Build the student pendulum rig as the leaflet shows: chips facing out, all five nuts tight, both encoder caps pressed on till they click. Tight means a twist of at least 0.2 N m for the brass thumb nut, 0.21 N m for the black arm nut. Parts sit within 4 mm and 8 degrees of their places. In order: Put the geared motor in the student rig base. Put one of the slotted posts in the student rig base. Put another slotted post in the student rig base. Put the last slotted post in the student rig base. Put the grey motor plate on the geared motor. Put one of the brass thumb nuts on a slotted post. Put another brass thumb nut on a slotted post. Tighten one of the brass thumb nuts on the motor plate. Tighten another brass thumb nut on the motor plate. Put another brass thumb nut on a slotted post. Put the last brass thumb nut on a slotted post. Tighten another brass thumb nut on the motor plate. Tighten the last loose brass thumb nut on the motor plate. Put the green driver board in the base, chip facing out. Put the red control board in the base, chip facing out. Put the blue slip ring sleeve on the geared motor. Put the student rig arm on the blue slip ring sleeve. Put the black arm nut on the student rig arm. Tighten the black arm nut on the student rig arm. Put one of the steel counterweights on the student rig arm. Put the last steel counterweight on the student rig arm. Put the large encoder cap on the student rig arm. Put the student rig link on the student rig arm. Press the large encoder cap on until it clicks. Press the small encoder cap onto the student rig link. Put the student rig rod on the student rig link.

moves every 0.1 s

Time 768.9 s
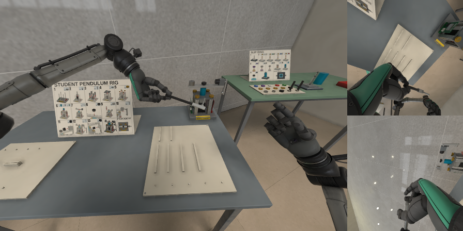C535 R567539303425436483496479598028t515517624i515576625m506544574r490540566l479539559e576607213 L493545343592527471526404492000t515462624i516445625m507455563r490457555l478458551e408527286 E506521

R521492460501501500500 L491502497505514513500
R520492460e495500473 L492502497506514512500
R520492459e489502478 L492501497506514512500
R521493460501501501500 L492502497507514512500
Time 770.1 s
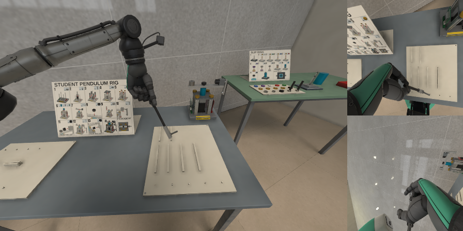C535 R588532262424436485499478598028t515517624i515576625m506544574r490540566l479539559e571604188 L480550338539576448546435439000t515462624i516446625m507455563r490457555l478458551e415516287 E506521

R500500500 L492502495511514507500
L491502495511513507500
L491502494512513507500
L491502495512514506500
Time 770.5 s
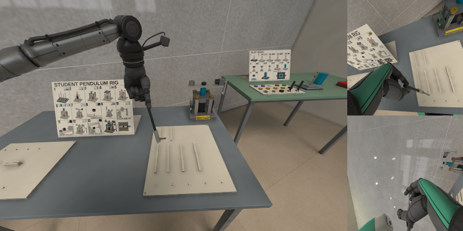C535 R588532262425436485499478597028t515517624i515576625m506544574r490540566l479539559e571604188 L475552337521587456538451421000t515462624i516446625m507455563r490457555l478458551e410515284 E506521

L492503495512514505500
L491503494513514504500e482499488
L491502494513513503500
L490502494513513503500t501484494i503515493
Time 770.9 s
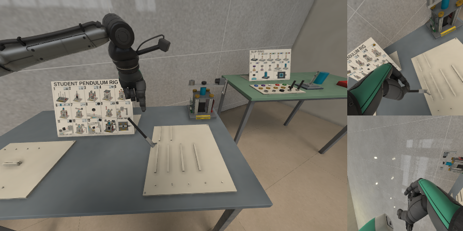C535 R588531261425436485499478597028t515517624i515576625m506544574r490540566l479539559e571604188 L471553335507595470523469408000t516458623i517450624m507455562r490457555l478458551e403515279 E506521

L490502494513514503500t502482492i504518491
L490504494513514502500t502479491i504521489
L490504494513513501500t503476489i505523487
L491503494511512500500
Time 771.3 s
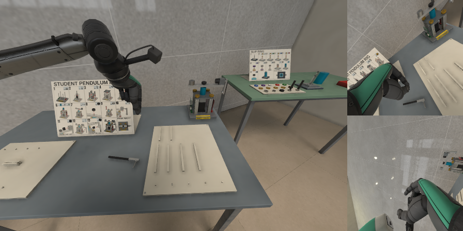C535 R588531261425436485499478597028t515517624i515576625m506544574r490540566l479539559e571604188 L467554333500599488504488401000t515458623i517450624m507455562r490457555l478458551e394518272 E506521

L493502495509510500500
L494502497507507500500
L496501498505505500500
hold
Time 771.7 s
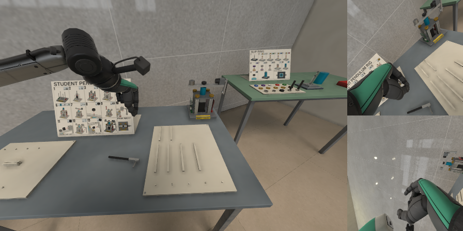C535 R588531261425436485499478597028t515517624i515576625m506544574r490540566l479539559e572604188 L464555332499600499492499400000t514458623i517450624m507455562r490457555l478458551e388521267 E506521

L499500499501501499500
hold
L500500500
hold
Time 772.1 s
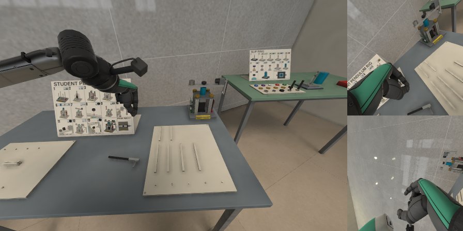C535 R588531261425436485499478597028t515517624i515576625m506544574r490540566l479539559e572604188 L464555332500600501491501400000t514458623i517450624m507455562r490457555l478458551e387522266 E506521

B498505500
B496514500
B493524500
B491533500
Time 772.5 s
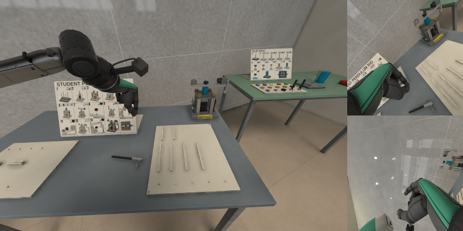C535 R588531261425436485499478597028t515517624i515576625m506544574r490540566l479539559e571604188 L464555332500600500491500400000t514458623i517450624m507455562r490457555l478458551e386522266 E506521

B489541500
B487546501
B486550501
B486551500
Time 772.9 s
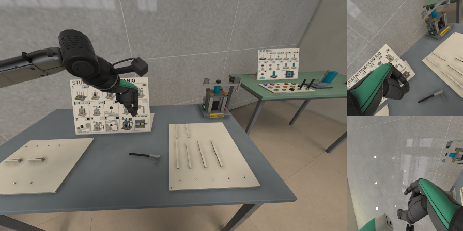C535 R588531261425436485499478597028t515517624i515576625m506544574r490540566l479539559e571604188 L464555332500600500491500400000t514458623i517450624m507455562r490457555l478458551e387522266 E506521

B486551500
B486548501
B488543500
B490536500
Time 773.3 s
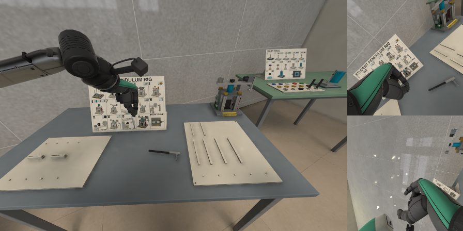C535 R588531261425436485499478597028t515517624i515576625m506544574r490540566l479539559e572604188 L464555332500600500491500400000t514458623i517450624m507455562r490457555l478458551e388522266 E506521

B492527500
B495517500
B498508500
hold
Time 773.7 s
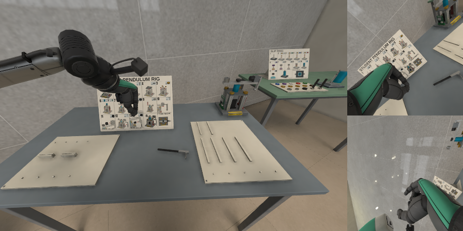C535 R588531262425436485499478597028t515517624i515576625m506544574r490540566l479539559e572604188 L464555332501600500491500400000t514458623i517450624m507455562r490457555l478458551e388522266 E506521

hold
hold
hold
R494502506499501496500t500503500i500497500
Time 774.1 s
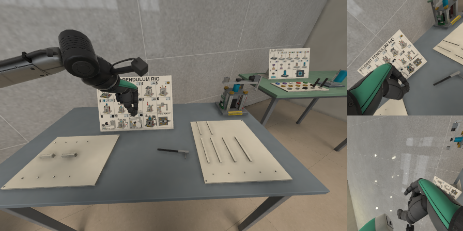C535 R588531261425436485499478597028t515517624i515576625m506544574r490540566l479539559e572604188 L464555332500600500491500400000t514458623i517450624m507455562r490457555l478458551e387522266 E506521

R490505513499501491500t500505500i500495500
R486507519499502487500e508502515
R483509523498503485500t500503500i500496500e508503518
R480509525497503484500t501505500i501494499m500500499e514500513
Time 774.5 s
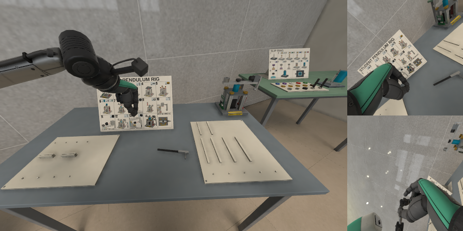C535 R582535269415449488498480598021t515522624i515572625m506544574r490540566l479539559e575605193 L464555332500600500491500400000t514458623i517450624m507455562r490457555l478458551e387522266 E506521

R479509525497503482500t500500501i500499500m500499500e520496508
R479509525497503482500t500503500i500495500
R480509525497503482500t501511497i501488497m500500498r500500498l500501498
R479510525497503482500t500499500i500501500m500501500r500500501l500500501
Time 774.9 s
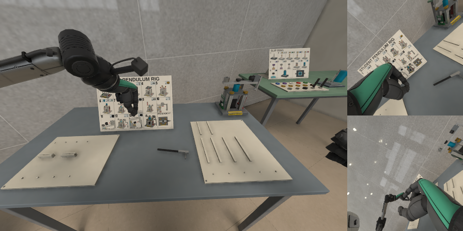C535 R572540280404472493497484599011t515527624i516564625m506543573r490540565l479539559e583603197 L464555332500600500491500400000t514458623i517450624m507455562r490457555l478458551e387522266 E506521

R478509525498503483500t500496501r500500501l500500501
R478509526498503483500m500500502r500500501
R479509526497504482500
R478509525497504482500
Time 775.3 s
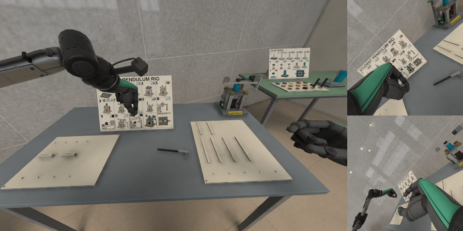C535 R563545291400497497497488599018t515524624i516570625m506544574r490540566l479539560e593598201 L464555332500600500491500400000t514458623i517450624m507455562r490457555l478458551e387522266 E506521

R478509525497504482500
R478510525497503482500
R477510525498503482500
R477511523498504483500
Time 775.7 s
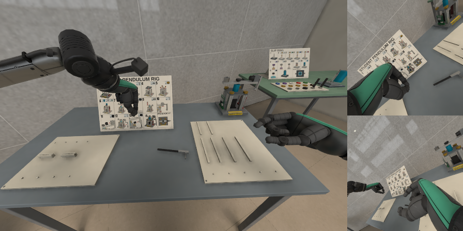C535 R554550302403523500498492600018t515523625i516570625m506543574r490540566l479539560e604591208 L464555332500600500491500400000t514458623i517450624m507455562r490457555l478458551e387522266 E506521

R476511521497504483500
R476512520497504482500
R476514518498503482500
R476515516498503482500
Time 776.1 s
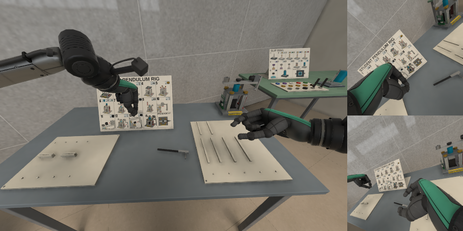C535 R544556311412547503501496600018t515523625i516570625m506543574r490540566l479539560e614580217 L464555332500600500491500400000t514458623i517450624m507455562r490457555l478458551e387522266 E506521

R476516515498504483500
R476516514498504483500
R475517512498503482500
R474517512498503482500
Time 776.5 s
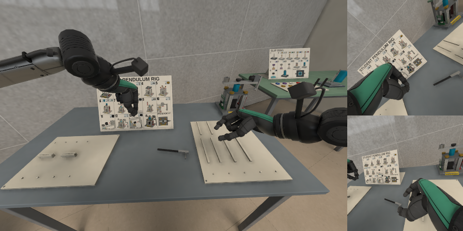C535 R535564317427568504504498600018t515523625i516570625m506543574r490540566l479539560e615574231 L464555332500600500491500400000t514458623i517450624m507455562r490457555l478458551e387522266 E506521

R474517512498503482500
R474517512498503482500
R475517512498503482500
R475517513498503483500
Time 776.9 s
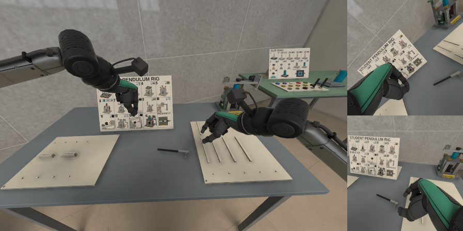C535 R525572322447584504508500600018t515523625i516570625m506543574r490540566l479539560e606574248 L464555332500600500491500400000t514458623i517450624m507455562r490457555l478458551e387522266 E506521

R474517513498503483500
R474518512498503482500
R474519512498503482500e469489534
R474519513498503482500
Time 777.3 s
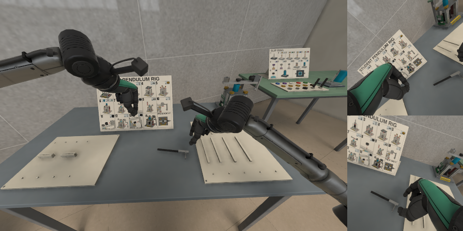C535 R514581328470595503513501599018t515523625i516570625m506543574r490540566l479539560e593572263 L464555332500600500491500400000t514458623i517450624m507455562r490457555l478458551e387522266 E506521

R475520513498503483500
R477527511498502485500
R481534509499502487500
R489534505500501492500
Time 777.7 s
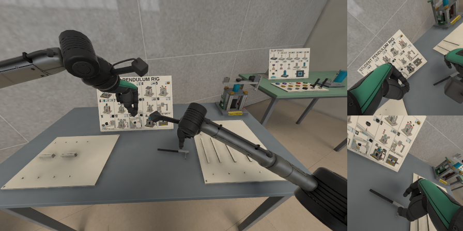C535 R506593333492600500516501599018t515523625i516570625m506543574r490540566l479539560e579570272 L464555332500600500491500400000t514458623i517450624m507455562r490457555l478458551e388522266 E506521

R496529501
R500517499500500500500
hold
R500500500
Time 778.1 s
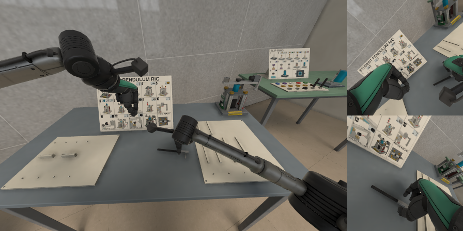C535 R505601333495600500517500599018t515523625i516570625m506543574r490540566l479539560e578573271 L464555332500600500491500400000t514458623i517450624m507455562r490457555l478458551e387522266 E506521

R500500500
R501501500t500504500i500498500
R501506501500500501500
R502512501501501502500t501512497i501490498m500500498r500500498l500501498e505503497
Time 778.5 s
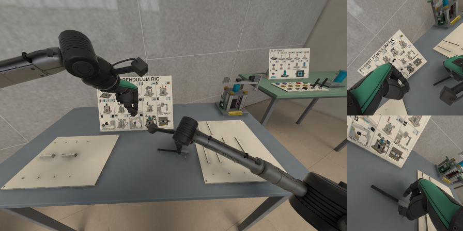C535 R505603334494600501517500599014t515527624i516568625m506543574r490540566l479539559e578573271 L464555332500600500491500400000t514458623i517450624m507455562r490457555l478458551e387522266 E506521

R502515502501501502500t500501500i499500500m500501500r501500500l500501500
R502515502501500502500t500508498i500493498m500500499r500500499l500500499
R501509501t499496501i499502501m500500501r500500501l500500501
Rt500503499i500496499m500499500r499500500
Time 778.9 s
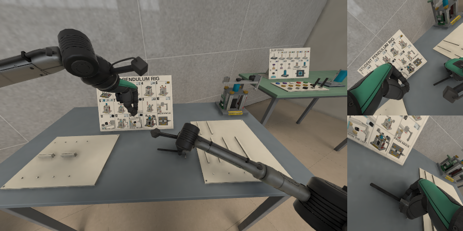C535 R505607334492600502517500599007t515531623i515564625m506543574r490540566l478539559e580575269 L464555332500600500491500400000t514458623i517450624m507455562r490457555l478458551e387522266 E506521

Rt500495501i500503501m500500501r500500501
Ri500502501
Rt500499501i500501501
Rt500504500i500497500
Rt500505500i500495500
